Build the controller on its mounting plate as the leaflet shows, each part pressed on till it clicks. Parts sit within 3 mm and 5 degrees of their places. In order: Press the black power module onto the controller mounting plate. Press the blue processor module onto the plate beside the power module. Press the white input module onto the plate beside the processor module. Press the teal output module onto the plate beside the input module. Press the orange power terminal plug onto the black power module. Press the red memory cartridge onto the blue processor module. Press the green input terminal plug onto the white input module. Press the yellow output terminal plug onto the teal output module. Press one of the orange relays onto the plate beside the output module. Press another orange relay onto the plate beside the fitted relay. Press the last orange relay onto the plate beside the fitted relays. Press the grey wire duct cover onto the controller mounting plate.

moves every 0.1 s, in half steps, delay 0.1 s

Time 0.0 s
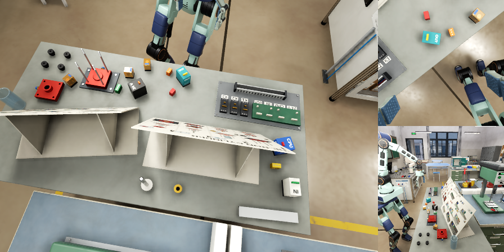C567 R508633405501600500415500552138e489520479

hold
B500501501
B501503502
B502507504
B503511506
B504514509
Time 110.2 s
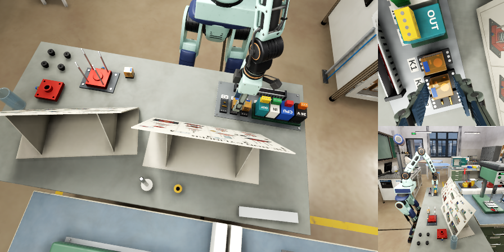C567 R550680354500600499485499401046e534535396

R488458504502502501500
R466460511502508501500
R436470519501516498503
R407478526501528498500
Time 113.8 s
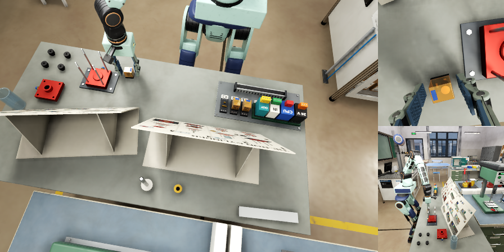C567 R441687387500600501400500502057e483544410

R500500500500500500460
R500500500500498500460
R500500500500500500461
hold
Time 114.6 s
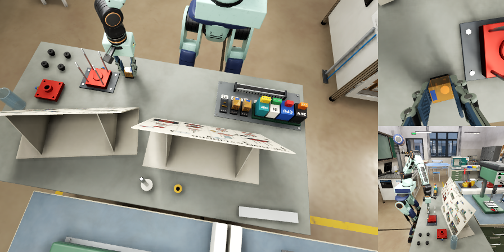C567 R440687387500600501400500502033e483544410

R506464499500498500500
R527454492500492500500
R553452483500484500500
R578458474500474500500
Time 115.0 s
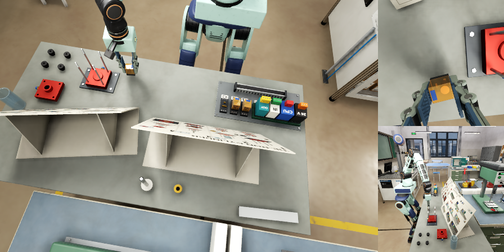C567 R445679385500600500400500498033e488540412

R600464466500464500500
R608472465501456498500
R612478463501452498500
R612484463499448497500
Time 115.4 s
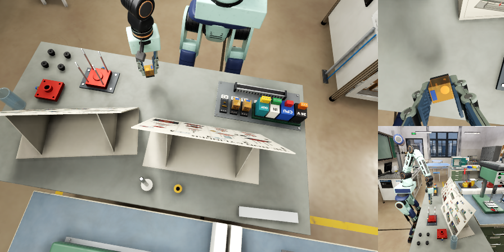C567 R467672378499600500405499469033e501531415

R614488461499446497500
R616492461501444498500
R615494462501444498500
R617496463499442497500
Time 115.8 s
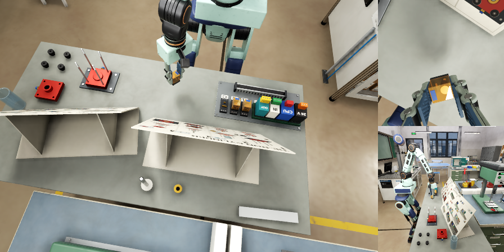C567 R492669370499600500426500433033e512527415

R615500462499444497500
R616504461498446499500
R616508461498450499500
R608512465501456498500
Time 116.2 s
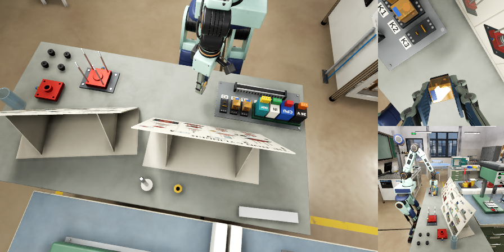C567 R518669362499600500460499408033e520527412

R596516469501464498500
R578522474498474499500
R561526481498482499500
R533532491
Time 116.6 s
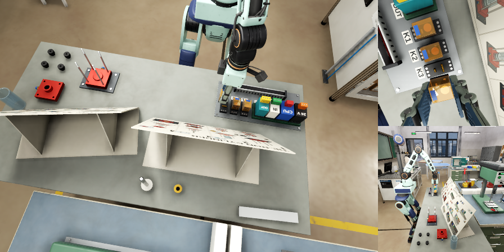C567 R538674355499600500485500401033e528531402

R511532495
R501520498
R499506502498500499500
hold
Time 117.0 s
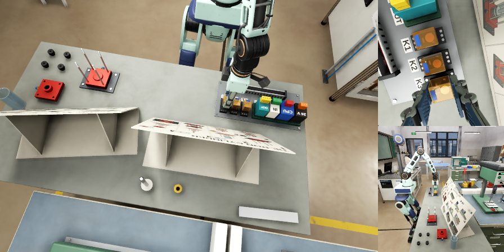C567 R540679355500600500485500401033e528534398

hold
R497500501
R496502502
R499504502
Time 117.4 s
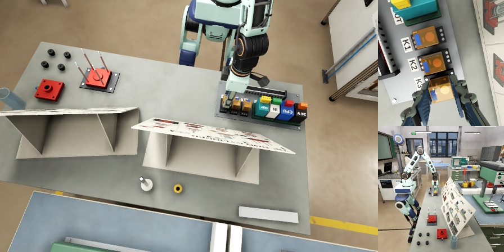C567 R539679355500600500485500401033e528534399

R500506500
R500510500
R500516500
R500520500
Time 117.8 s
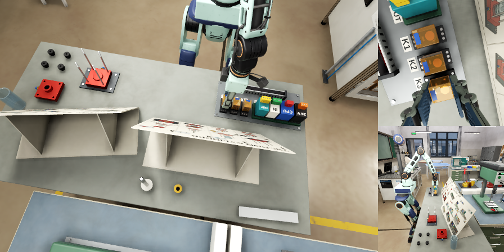C567 R539681355500600500485500401033e528535397

R500522500
R500528500
R500530500503500499500
R500526500
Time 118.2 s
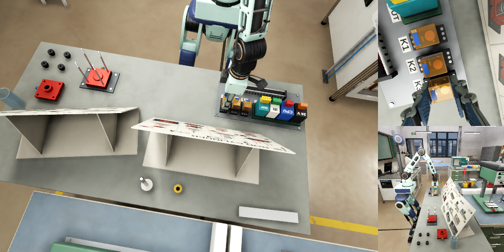C567 R539683355499600500485500401033e529536395

hold
hold
R500512500
R500498500
R500496500
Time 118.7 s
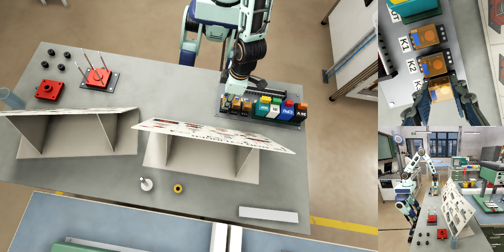C567 R539683355500600500485500401033e529536395

hold
hold
R500496500500500500513
hold
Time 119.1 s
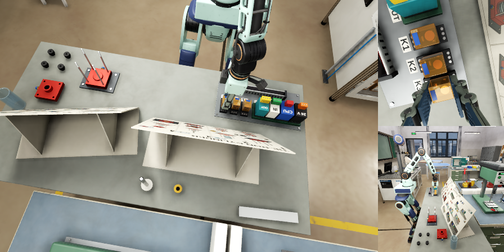C567 R539683355500600501485501401033e528536395

hold
hold
R498490499
R500472500
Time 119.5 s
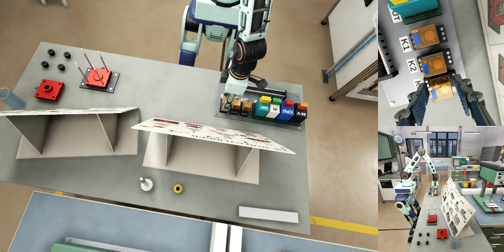C567 R539682355500600501486501401046e528536396

R504456501
R512444503500504500500
R533440505500514500503
R563446511500524500500
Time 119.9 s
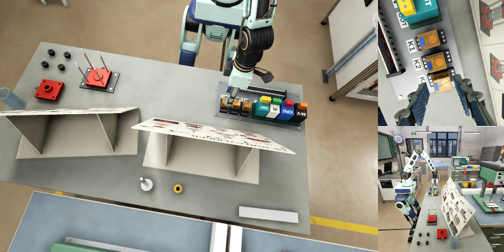C567 R541672356500600500483500402046e528531403

R588460514500538500500
R602468516500552500500
R611474518500560500503
R613480519500564500500
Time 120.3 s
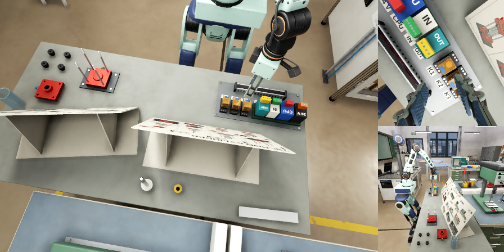C567 R561663359500600500452500412050e538526411

R614486517501566498500
R607492517501560498500
R598496516498550499500
R580498513498538499500
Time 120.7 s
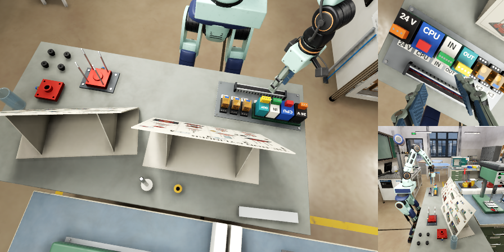C567 R585660363499600500418500443052e550527413

R563498511499528497503
R546500507501518498500
R527500504501510498500
R512500501
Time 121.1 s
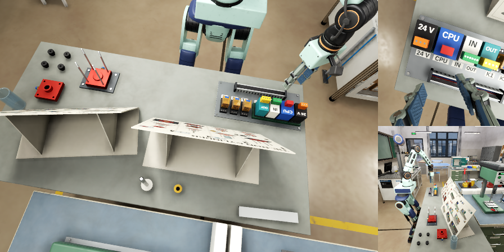C567 R598660365499600500409500459055e557528413

hold
hold
hold
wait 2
B500501499
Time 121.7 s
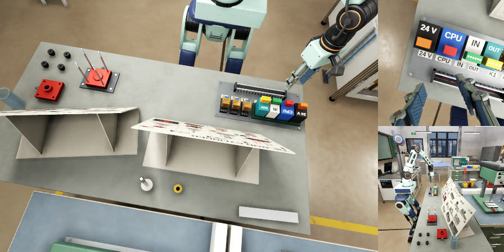C567 R599660365500600500408500460055e558529413

B499503497
B497505494
B495507491
B494510489
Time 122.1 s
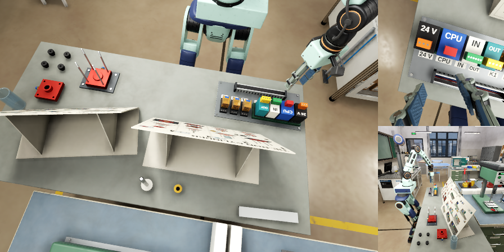C567 R599660365500600500408500461055e558529413

B493513486
B492516482
B491518479
B489520477
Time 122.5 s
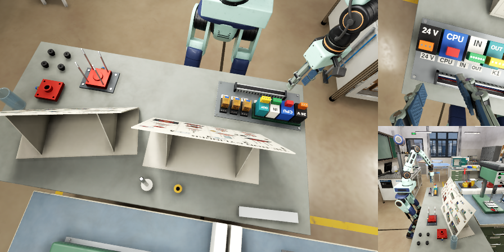C567 R601660364500600500406500466055e562529414

B488522475
B487524471
B486526469
B485529467
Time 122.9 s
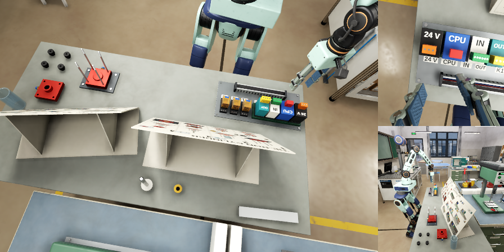C567 R604660363500600500404500474055e569529416

B484531465
B483533463
B483533462
B482534460
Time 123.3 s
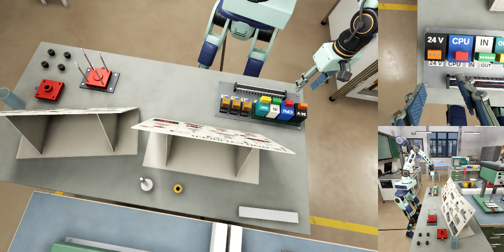C567 R608660361500600500401500484055e578529417

B481537458
B480538457
B480538456
B480539455
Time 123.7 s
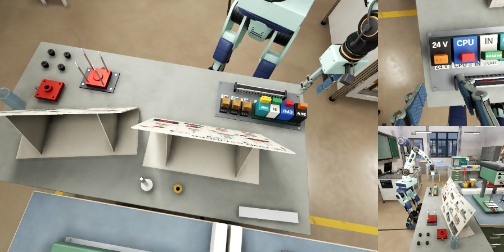C567 R612660358500600500400500497055e590529417

B480540454
B480540454
B480540454
B480540454
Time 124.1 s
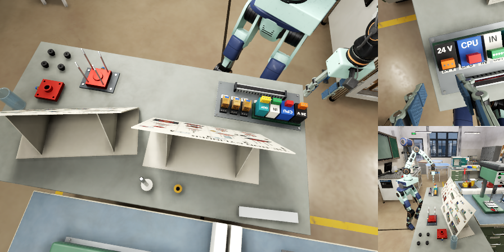C567 R616660354500600500401500511055e602529416

B479540454
B479540455
B480540454
B481539455
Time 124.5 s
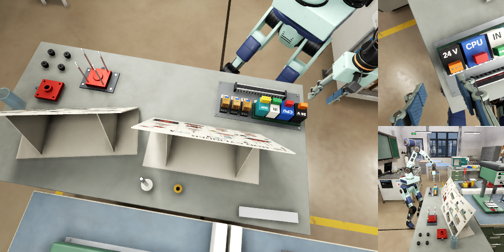C567 R619659349500600500403500525055e615529412

B480538456
B480537458
B481536459
B482535460
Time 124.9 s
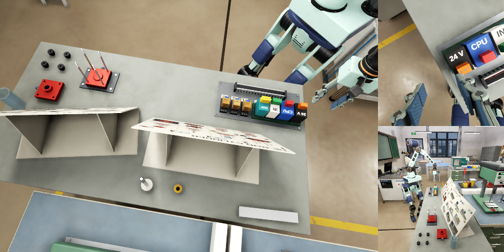C567 R622659345500600500407500538055e626529408

B483533462
B484531464
B485529466
B486527468
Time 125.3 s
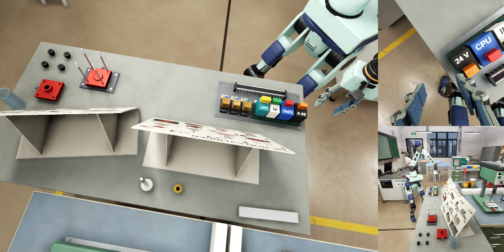C567 R624660340500600500412500548055e635529402

B487526470
B487524473
B488521476
B490519478
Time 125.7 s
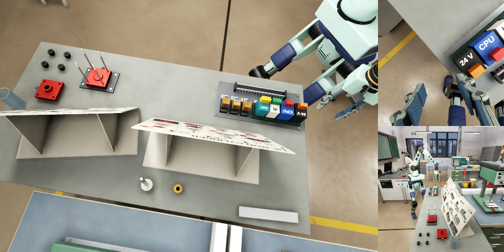C567 R625660336500600500418500557055e643529396

B491517480
B492514483
B493511487
B495509489
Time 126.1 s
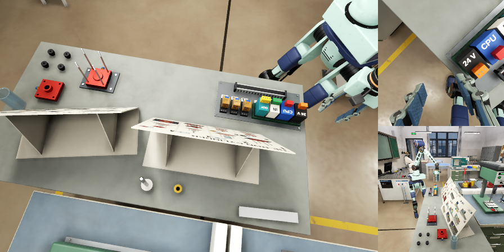C567 R625660334500600500420500561055e646529394

B497507492
B498504495
hold
B499503497
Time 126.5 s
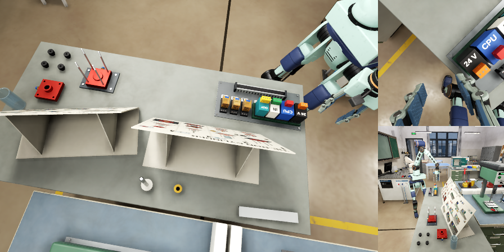C567 R625660334500600500422500562055e647529392

B498507492
B497512486
B495517481
B494522477
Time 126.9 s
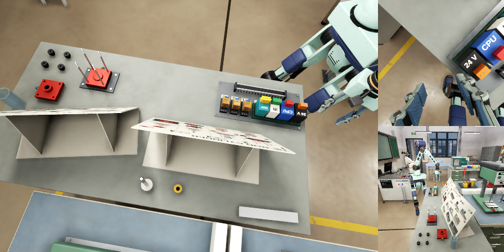C567 R624659332500600500424500565055e648529391

B493525473
B493528468
B492531465
B492534462
